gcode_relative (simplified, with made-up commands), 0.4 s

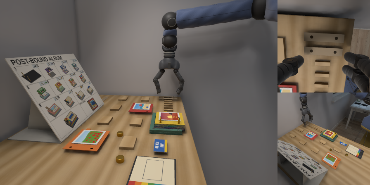R 690 -611 63, -1 1 -100, -94 -34 1, 84, tips 0 -54 176, 15 53 178, -15 52 178. Base. Camera 347 365 295, 46 -85 -23, -88 -48 -1

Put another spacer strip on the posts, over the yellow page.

G91 G1 X1.0 Y-0.5 Z-5.6 A-0.3 B-0.4 C0.0 S84.3
